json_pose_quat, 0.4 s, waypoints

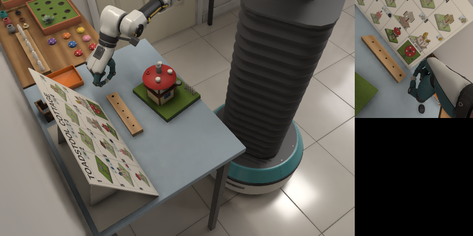R 478 -486 863, 0 0 -100, 98 -18 0, 4, tips 18 33 106, 19 59 108, 6 45 63, -10 43 56, -22 42 51. Base. Camera 1043 107 1684, -52 -29 -80, -46 89 -2
{"arm": {"position": [0.478, -0.486, 0.863], "rotation": [0.001, -0.767, -0.642, 0.002], "gripper": 0.004, "thumb": [0.018, 0.033, 0.106], "index": [0.019, 0.059, 0.108], "middle": [0.006, 0.045, 0.063], "ring": [-0.010, 0.043, 0.056], "little": [-0.022, 0.042, 0.051]}, "base": [0.000, 0.000, 0.000]}

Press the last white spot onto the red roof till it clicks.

{"arm": {"position": [0.451, -0.398, 0.920], "rotation": [0.006, -0.655, -0.755, -0.001], "gripper": 0.000, "thumb": [0.018, 0.038, 0.103], "index": [0.019, 0.054, 0.104], "middle": [0.006, 0.045, 0.062], "ring": [-0.010, 0.042, 0.057], "little": [-0.022, 0.042, 0.050]}}
